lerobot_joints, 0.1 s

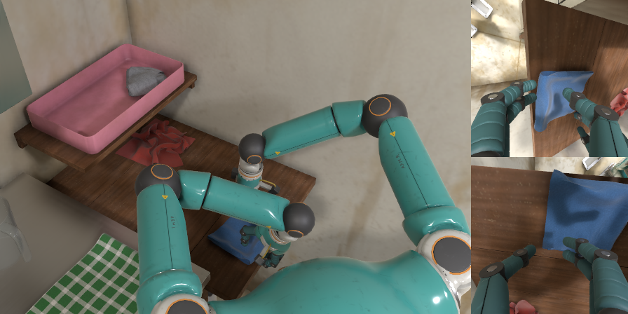R joints 121 37 -107 91 -80 59 115, 518 -20 876, 14 2 -99, -77 63 -9, 41, tips 0 -30 145, 12 29 147, -12 28 146. L joints 107 24 -89 116 -111 99 158, 377 -2 865, 39 24 -89, 66 60 45, 40, tips 0 29 146, 12 -28 146, -12 -28 146. Torso joints 443. Base. Camera -285 261 1848, 70 -22 -68, -29 -96 2
{"right_j1.pos": 120.8, "right_j2.pos": 37.3, "right_j3.pos": -106.9, "right_j4.pos": 91.3, "right_j5.pos": -80.0, "right_j6.pos": 59.0, "right_j7.pos": 114.5, "right_grip.pos": 33, "right_thumb_x.pos": 0.0, "right_thumb_y.pos": -30.0, "right_thumb_z.pos": 145.3, "right_index_x.pos": 11.5, "right_index_y.pos": 28.6, "right_index_z.pos": 146.8, "right_middle_x.pos": -11.5, "right_middle_y.pos": 28.3, "right_middle_z.pos": 146.4, "left_j1.pos": 107.4, "left_j2.pos": 23.7, "left_j3.pos": -89.3, "left_j4.pos": 116.4, "left_j5.pos": -111.0, "left_j6.pos": 98.9, "left_j7.pos": 157.6, "left_grip.pos": 32, "left_thumb_x.pos": 0.0, "left_thumb_y.pos": 29.4, "left_thumb_z.pos": 145.5, "left_index_x.pos": 11.5, "left_index_y.pos": -28.1, "left_index_z.pos": 146.2, "left_middle_x.pos": -11.5, "left_middle_y.pos": -27.9, "left_middle_z.pos": 146.4, "t1.pos": 442.6, "forward.pos": 0.0, "left.pos": 0.0, "turn_left.pos": 0.0}

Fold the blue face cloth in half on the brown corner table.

{"right_j1.pos": 122.3, "right_j2.pos": 41.0, "right_j3.pos": -108.6, "right_j4.pos": 99.7, "right_j5.pos": -85.8, "right_j6.pos": 55.2, "right_j7.pos": 107.7, "right_grip.pos": 33, "right_thumb_x.pos": 0.0, "right_thumb_y.pos": -29.4, "right_thumb_z.pos": 145.2, "right_index_x.pos": 11.5, "right_index_y.pos": 28.5, "right_index_z.pos": 146.5, "right_middle_x.pos": -11.5, "right_middle_y.pos": 28.5, "right_middle_z.pos": 146.1, "left_j1.pos": 107.2, "left_j2.pos": 23.6, "left_j3.pos": -89.4, "left_j4.pos": 116.3, "left_j5.pos": -111.1, "left_j6.pos": 98.8, "left_j7.pos": 157.6, "left_grip.pos": 32, "left_thumb_x.pos": 0.0, "left_thumb_y.pos": 29.5, "left_thumb_z.pos": 145.5, "left_index_x.pos": 11.5, "left_index_y.pos": -28.6, "left_index_z.pos": 146.1, "left_middle_x.pos": -11.5, "left_middle_y.pos": -27.3, "left_middle_z.pos": 146.2, "t1.pos": 443.4, "forward.pos": 0.2, "left.pos": 0.0, "turn_left.pos": 0.0}
